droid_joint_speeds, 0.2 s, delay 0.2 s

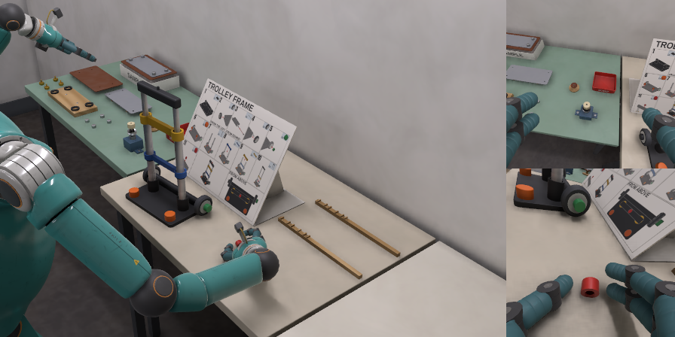R joints 17 46 -7 67 117 -60 -21, 497 -342 781, 51 76 -40, 86 -41 31, 32, tips 0 -27 146, 12 23 147, -12 23 147. L joints 49 55 -1 120 51 -97 122, 539 298 1142, 77 -9 -63, -11 -99 0, 105, tips 0 62 146, 12 -60 146, -12 -60 146. Torso joints 483. Base. Camera -522 -1228 1823, 66 54 -52, 63 -77 -1

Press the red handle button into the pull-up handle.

[0.04, 0.24, -0.17, 0.30, -0.25, 0.12, 0.51, 0.74, 0.000, 0.030, -0.003, 0.000, 0.000, 0.000, 0.000, 0.000, 0.000, 0.00, 0.00, 0.00, 0.00, 0.00, 0.00, 0.00, 0.17, 0.000, 0.000, 0.000, 0.000, 0.000, 0.000, 0.000, 0.000, 0.000, 0.000, 0.000, 0.000, 0.00]
